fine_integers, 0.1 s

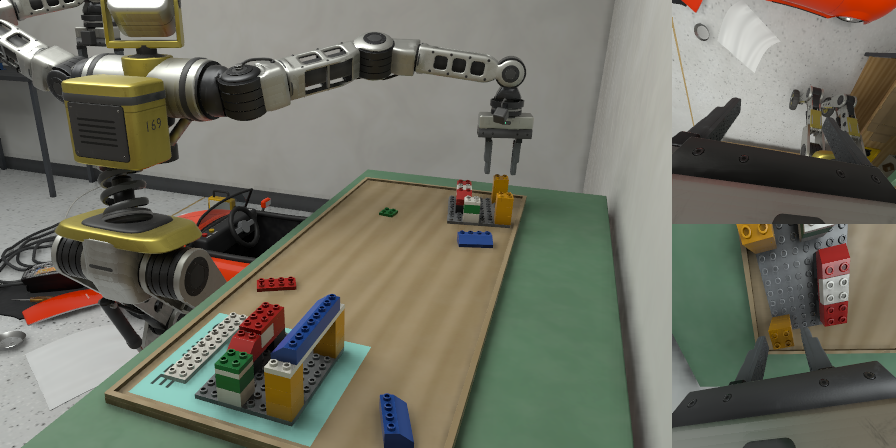R 324 -701 916, 0 -1 -100, -22 98 -1, 44. L 289 364 1074, 0 0 -100, 0 -100 0, 110. Base. Camera -951 -834 1272, 86 36 -37, 38 -92 0
32416,-70068,91552,3431,-31197,94,4433,28852,36390,107376,-31411,-13,0,11000,0,0,0

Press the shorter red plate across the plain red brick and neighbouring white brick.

28289,-68021,93376,5575,-30868,19,4433,28843,36418,107349,-31416,-12,-1,11000,-9,2,0
